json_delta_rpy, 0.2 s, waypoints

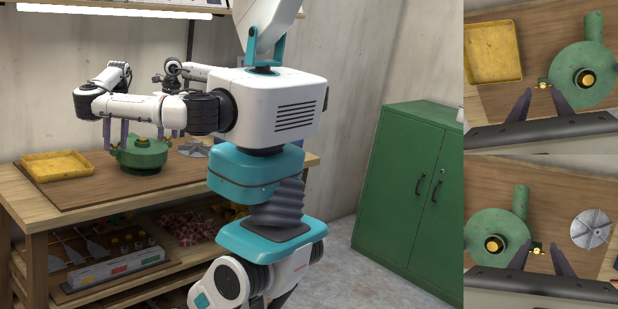R 545 -77 118, 0 0 -100, -8 -100 0, 50. L 535 156 119, 0 0 -100, -8 -100 0, 50. Base. Camera -802 1047 708, 63 -70 -34, -71 -70 12

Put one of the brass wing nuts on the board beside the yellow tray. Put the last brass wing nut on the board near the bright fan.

{"right": {"position": {"x": -7.0, "y": 7.1, "z": 0.0}, "rotation": {"roll": 0.4, "pitch": -0.2, "yaw": 0.4}}, "left": {"position": {"x": 5.6, "y": -8.5, "z": 0.0}, "rotation": {"roll": 0.2, "pitch": 0.0, "yaw": 0.2}}, "base": {"forward": 0.4, "left": 0.1, "turn_left": 0.0}}
